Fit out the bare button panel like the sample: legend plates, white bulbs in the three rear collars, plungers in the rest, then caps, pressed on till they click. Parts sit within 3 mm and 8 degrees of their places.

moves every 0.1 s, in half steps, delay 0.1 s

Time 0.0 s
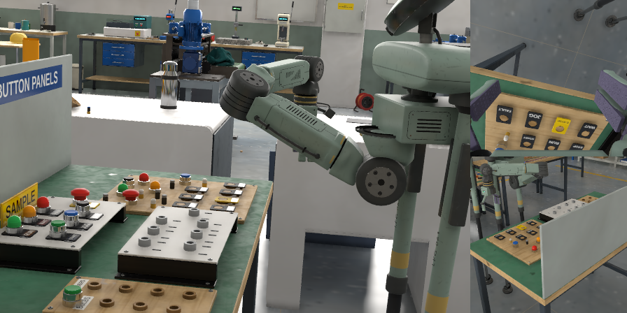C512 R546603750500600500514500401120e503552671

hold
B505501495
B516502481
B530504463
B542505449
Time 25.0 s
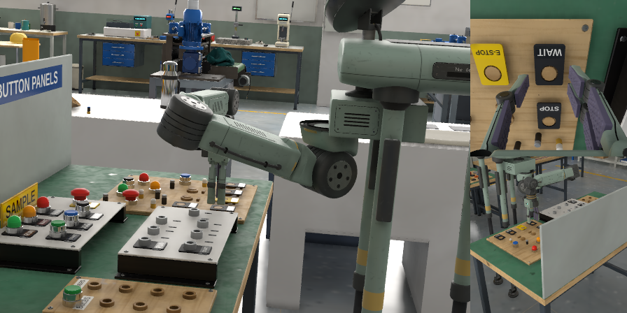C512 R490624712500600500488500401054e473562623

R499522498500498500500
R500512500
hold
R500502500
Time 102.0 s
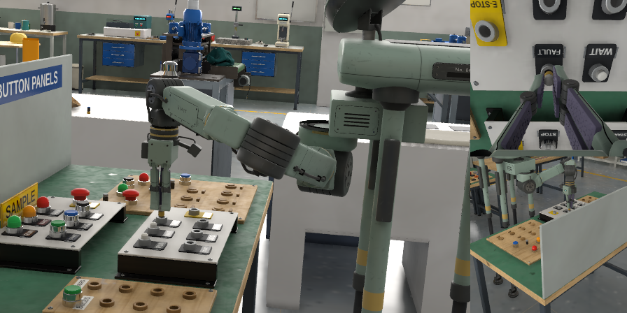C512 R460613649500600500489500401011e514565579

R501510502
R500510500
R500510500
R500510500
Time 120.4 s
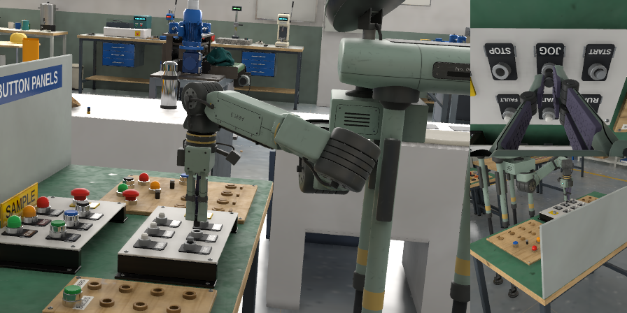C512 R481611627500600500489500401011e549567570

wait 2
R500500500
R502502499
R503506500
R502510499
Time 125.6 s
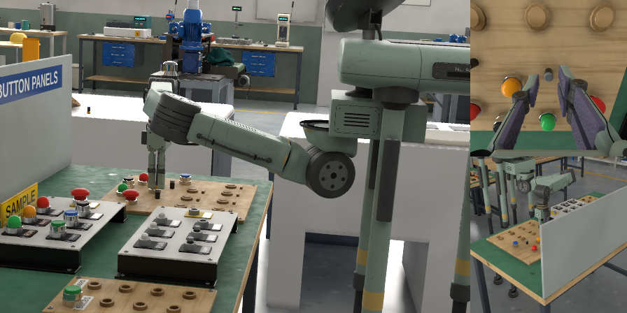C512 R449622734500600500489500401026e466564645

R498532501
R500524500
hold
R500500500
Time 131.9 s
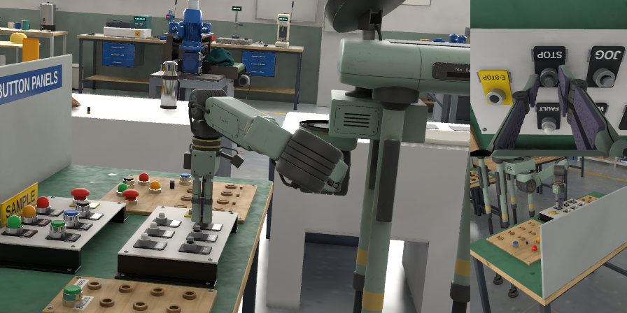C512 R484617647500600500489500401026e532568571

R497474515
R491464540
R483466569
R478482594e410442554
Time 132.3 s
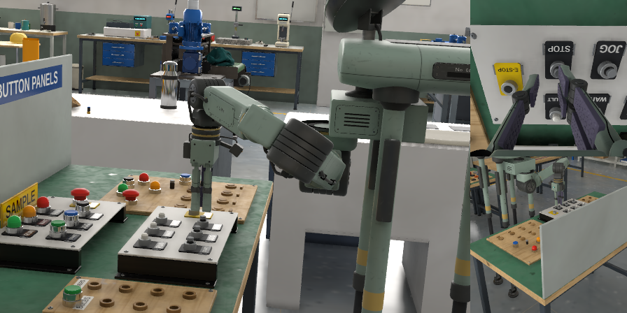C512 R482611652500600500489500401026e528564574

R474498605e390464564
R473506608e382490570
R475510610e379514576
R475510607e389516583
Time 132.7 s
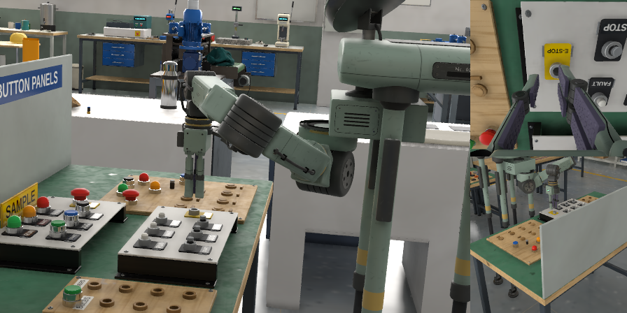C512 R477610675501600500489500401026e505556587

R475512610
R473512608
R474510605e422518598
R473510608e426526602
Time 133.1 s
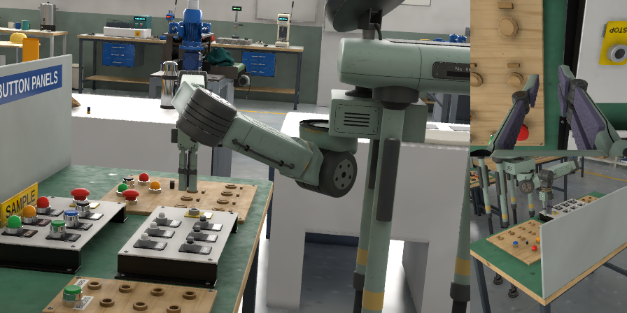C512 R471612699501600500489500401026e484556607

R473514608
R475512607
R475510607
R474510605
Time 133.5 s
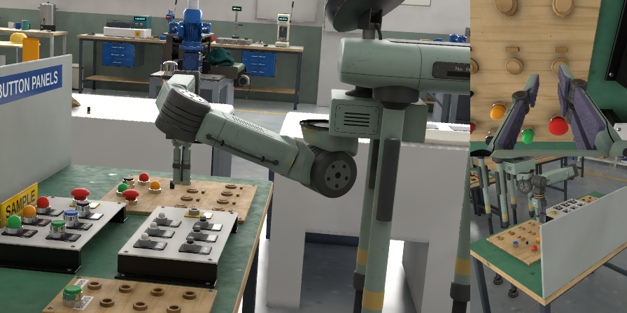C512 R466615722501600500489500401026e471559630

R472512609
R472512606
R474514605
R472516604
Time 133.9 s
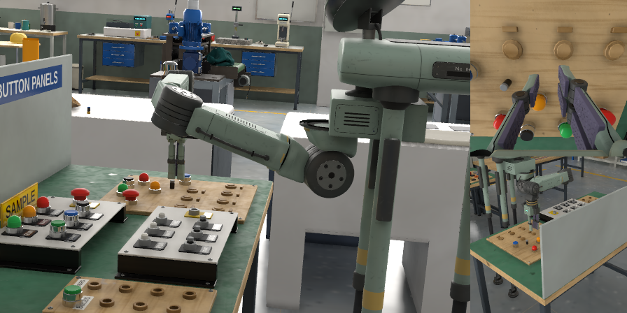C512 R461617743501600500489500401026e466561653

R477520590
R483524565
R487520536
R493510513
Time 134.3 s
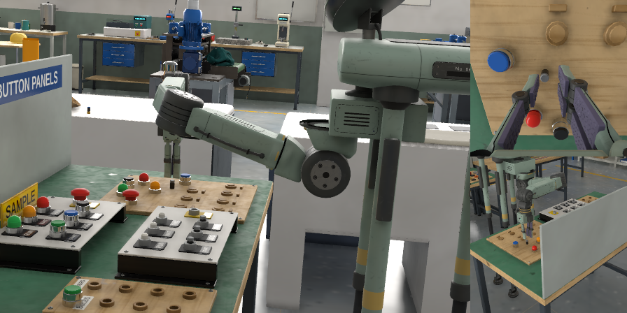C512 R456621763501600500489500401026e466565672

hold
hold
hold
hold
hold
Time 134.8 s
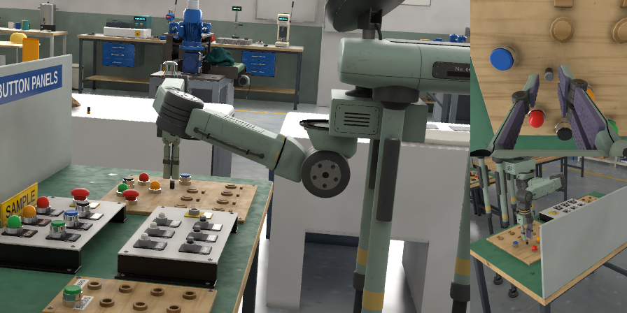C512 R456622764500600500489500401026e466565674

hold
R499502498
hold
R500500500
hold
R501508502
R503526500
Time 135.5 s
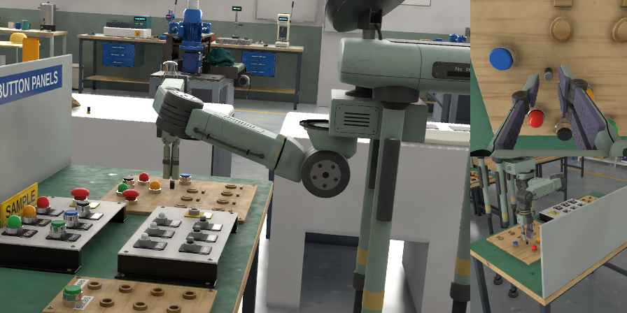C512 R456622764500600500489500401026e466566674

R503530500
R500516500
hold
hold
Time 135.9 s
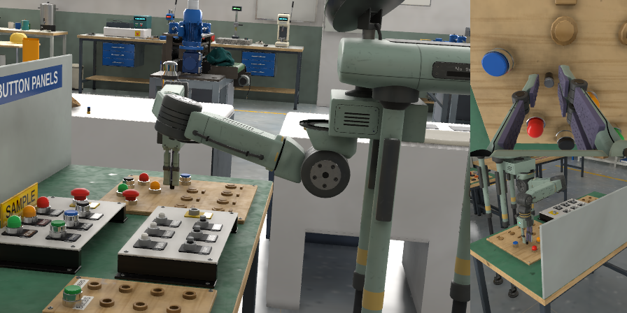C512 R456626764500600500489500401026e465568674

R500500500500500500474
hold
hold
hold
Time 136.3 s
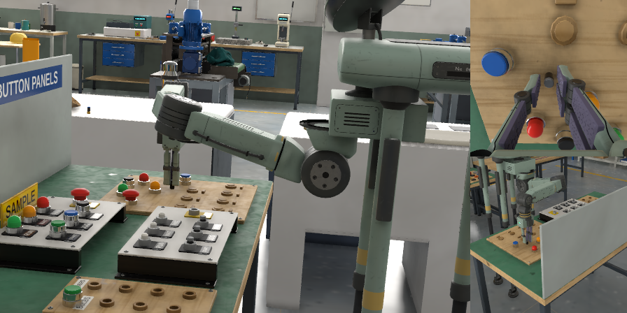C512 R456626764500600500489500401022e465568673

hold
hold
hold
hold
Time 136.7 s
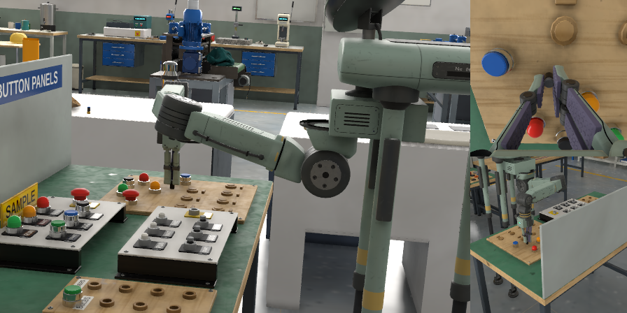C512 R456626764500600500489500401011e465568673

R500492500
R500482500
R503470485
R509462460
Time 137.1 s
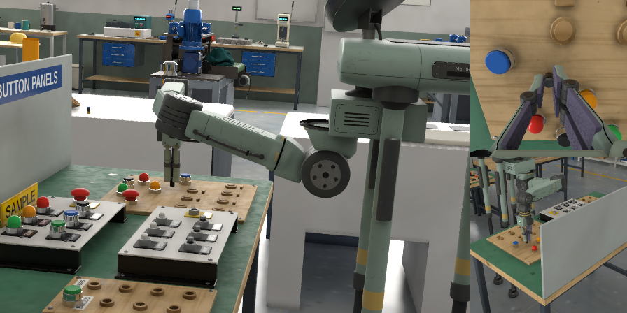C512 R456624763500600500489500401011e466567673

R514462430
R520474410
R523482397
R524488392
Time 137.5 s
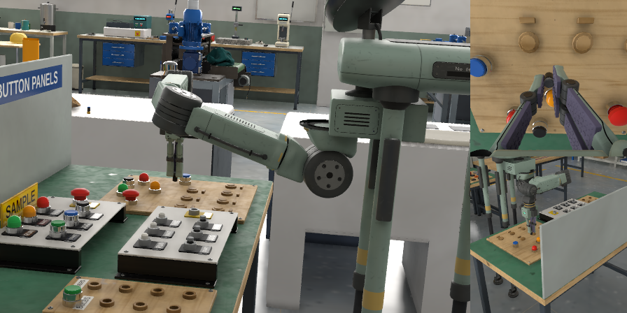C512 R460617747499600501489501401011e466562660

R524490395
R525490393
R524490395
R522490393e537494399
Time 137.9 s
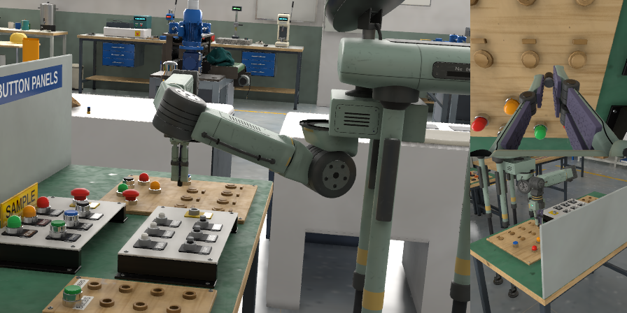C512 R465614724499600501489501401012e469560637

R522490396
R524490395
R525492393
R525492393
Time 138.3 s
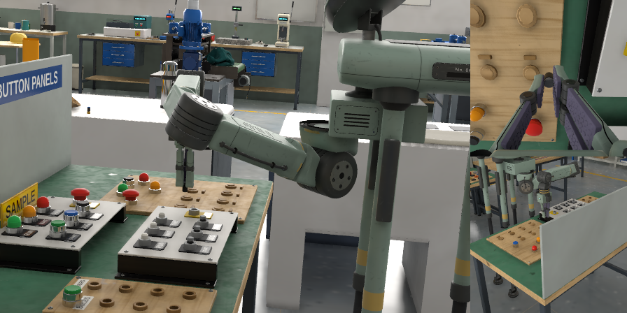C512 R470612702499600501489501401011e478560614

R524490395
R522492393
R521496401
R520500415
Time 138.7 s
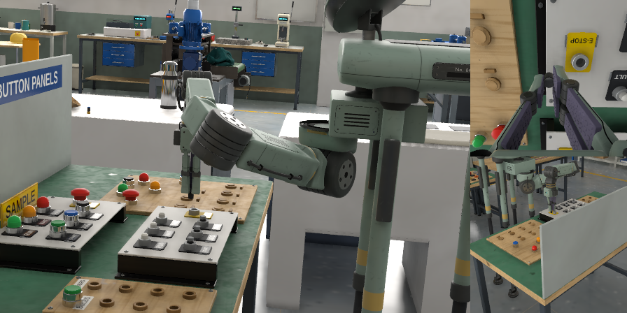C512 R474611682499600501489501401011e492565594

R512506444e547514460
R504512473e523506481
R501510494e503502498
hold
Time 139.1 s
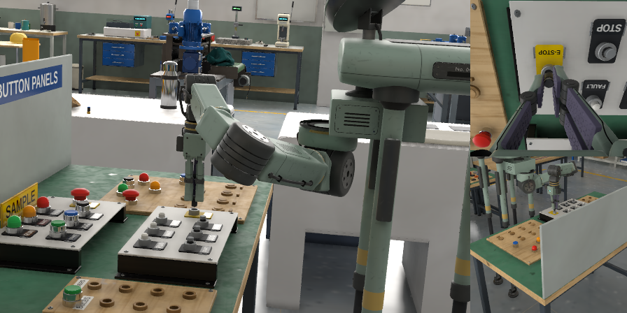C512 R477612669500600501489501401011e503569584

hold
hold
R498502501
hold
R500506500
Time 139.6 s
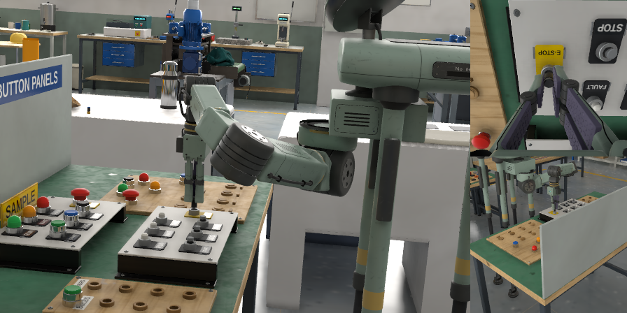C512 R477613669500600500489500401011e502569584

R500508500
R500510500
R500510500
R500512500
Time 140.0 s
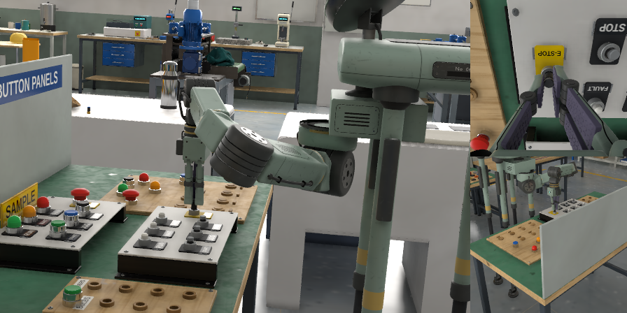C512 R477614669500600500489500401011e502570584

R500512500
R500510500
R500508500
R500506500
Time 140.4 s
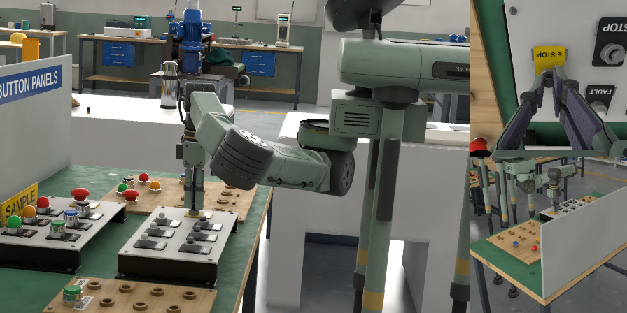C512 R477617669500600500489500401011e502571583

R500504500
hold
hold
hold
R500500500500500500532
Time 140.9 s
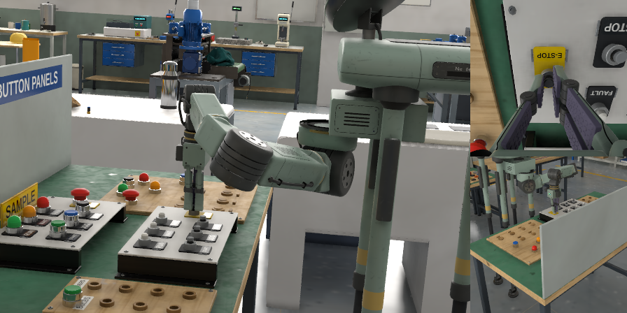C512 R477617669500600500489500401011e502572583

hold
hold
hold
hold
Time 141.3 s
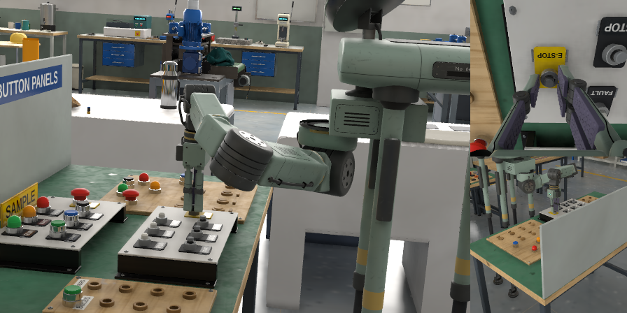C512 R477617669500600500489500401025e502572583

hold
hold
hold
R500494500
R500484500
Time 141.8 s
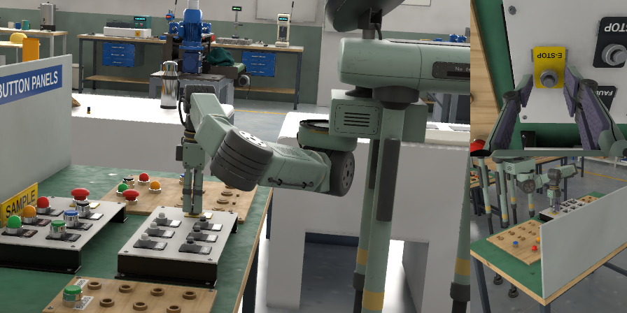C512 R477617669500600500489500401043e502572583

R492472509
R477462529
R461468551
R448486567
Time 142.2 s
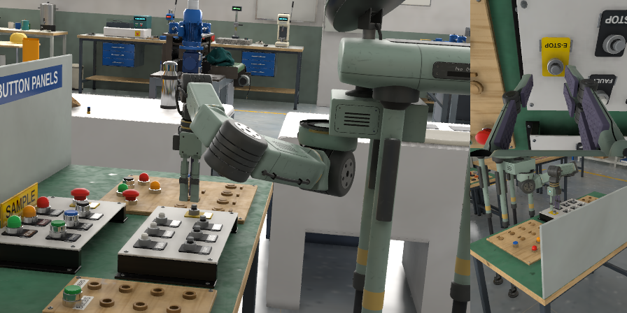C512 R474611673500600500489500401043e499568586

R441500577
R440506578
R438510580
R437512581
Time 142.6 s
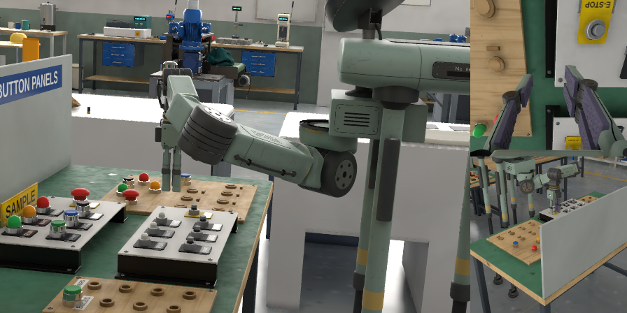C512 R461610689501600500489500401043e485564601

R438514580
R440514578
R440512578
R438512580
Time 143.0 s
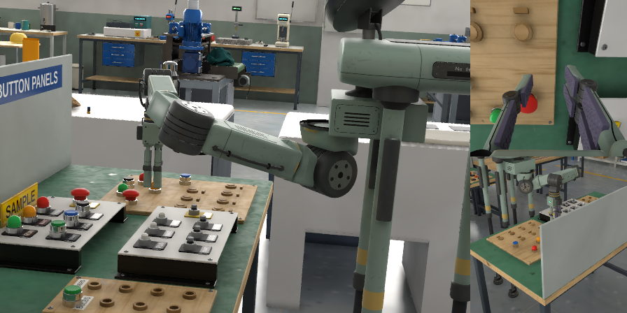C512 R450613705501600500489500401043e474564619

R438514580
R437516581
R440516578
R442514574
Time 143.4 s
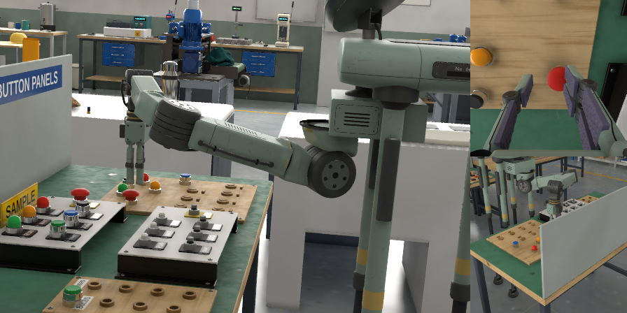C512 R436616722501600500489500401043e466566638

R450514563
R463518547
R477514526
R490506510
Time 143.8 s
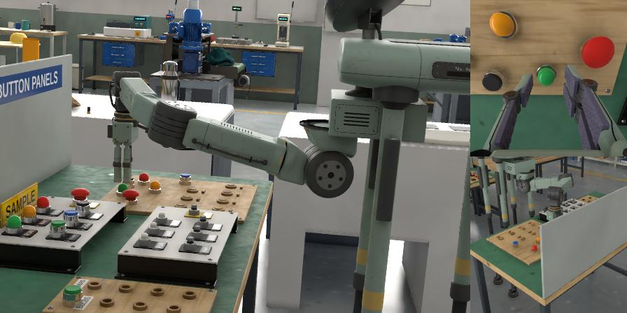C512 R425619737501600500489500401043e464569655

hold
hold
hold
R499514498
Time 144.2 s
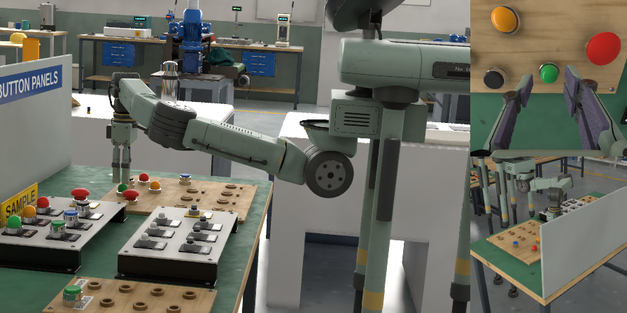C512 R425620737500600500489500401043e463569656

R499528498
R500534500
R501530502
R500518500
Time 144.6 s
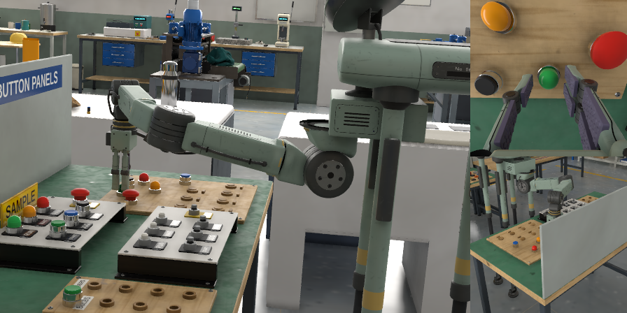C512 R424625737500600500489500401043e463571655

hold
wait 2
R500500500500500500460
R500500500500500500460
R500500500500500500460
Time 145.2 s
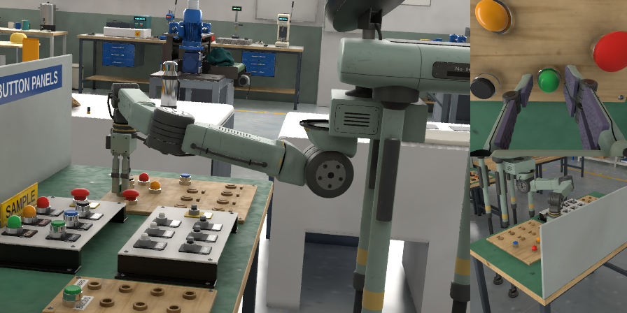C512 R424627737500600500489500401043e463573655

R500500500500500500462
hold
hold
hold
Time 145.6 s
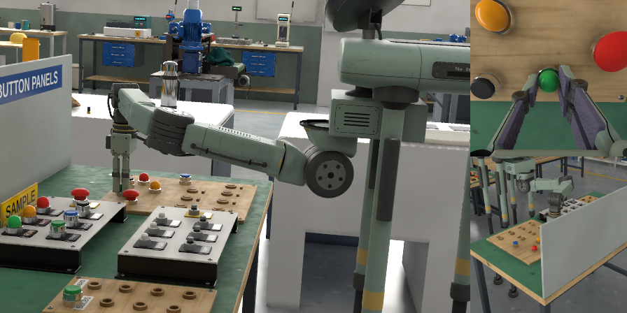C512 R424627737500600500489500401026e463573655

hold
R500494500
R500482500
R502460499
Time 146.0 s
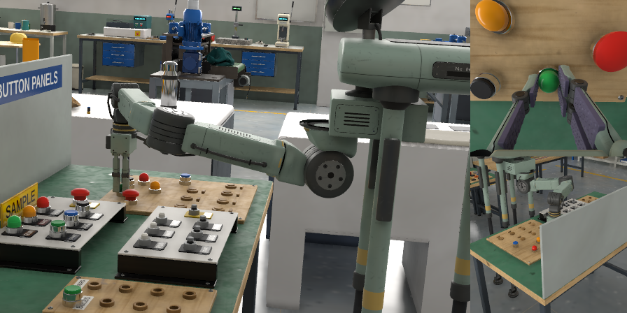C512 R424627737500600500489500401026e463572655

R502436493
R505422478
R511418456
R516430431
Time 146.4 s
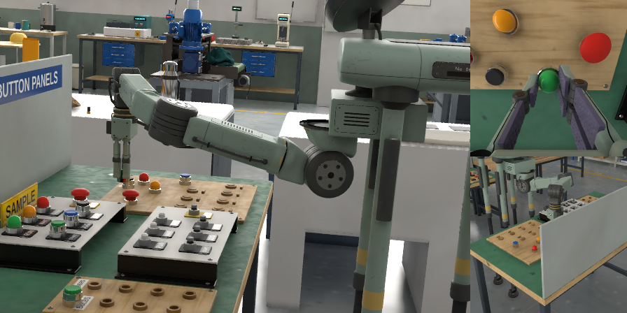C512 R425614735500600500489500401026e464566654

R520454413
R523476400
R525492396
R525500396
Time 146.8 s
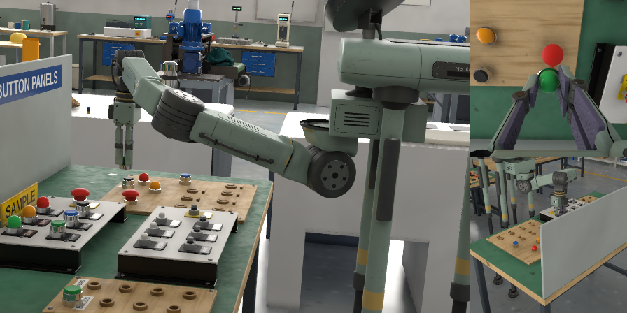C512 R429603717499600501489501401026e468561637

R525504396
R526504395
R528504394e549502410
R527504392
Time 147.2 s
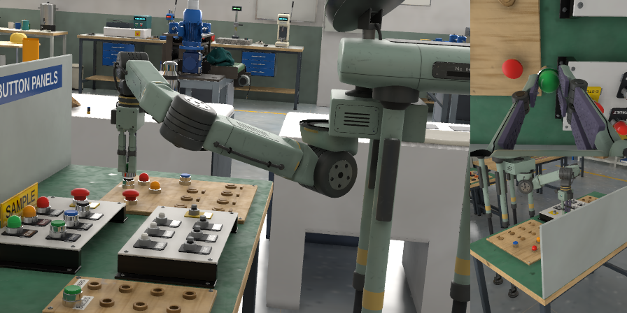C512 R435603695499600501489501401026e476562616

R525502393
R524504395
R524504395
R526502395e575496433
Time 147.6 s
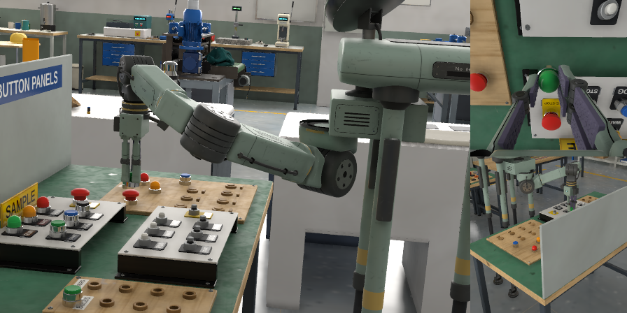C512 R440603672500600501489501401026e488564598

R525502396e584480441
R525502396e582494445
R526502398
R525502396e574514454
